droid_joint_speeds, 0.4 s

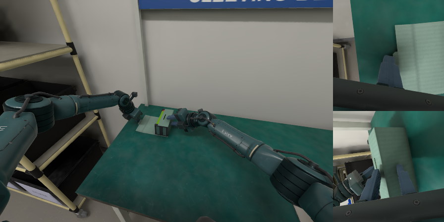R joints 64 3 -73 50 -84 30 -146, 635 131 825, 38 78 -50, 0 -54 -84, 32. L joints 82 42 -104 61 89 -46 3, 649 334 777, 41 -8 -91, -30 -95 -6, 0. Torso joints 329. Base. Head 15 36. Camera 114 22 1273, 78 20 -59, 25 -97 0

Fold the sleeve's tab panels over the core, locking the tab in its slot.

[0.00, 0.00, 0.00, 0.00, 0.00, 0.00, 0.00, 0.71, 0.03, -0.01, 0.00, 0.04, -0.03, -0.02, 0.06, 1.00, 0.000, 0.000, 0.000, 0.000, 0.00, 0.00]
